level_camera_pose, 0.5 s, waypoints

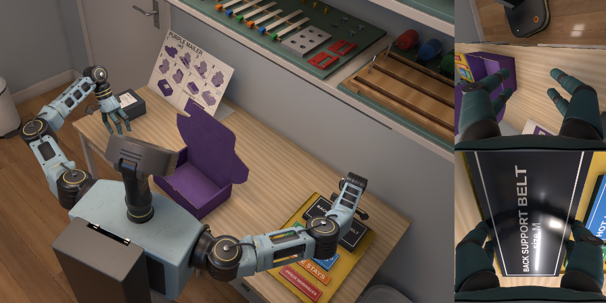R 505 1214 814, 0 100 0, -67 0 -75, 112, tips 18 -69 129, 19 69 129, -19 69 129, -19 -69 129. L -327 1084 1100, 36 86 -36, -62 51 60, 61, tips 19 39 131, 19 -38 131, -19 -38 131, -19 38 131. Base. Camera 2031, 6 73 68, 100 -8 0
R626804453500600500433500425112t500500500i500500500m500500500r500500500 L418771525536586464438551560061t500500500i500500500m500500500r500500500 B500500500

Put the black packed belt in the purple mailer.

R600785443500600500432500426106t500529506i500453505m500451505r500549505 Lr500499500
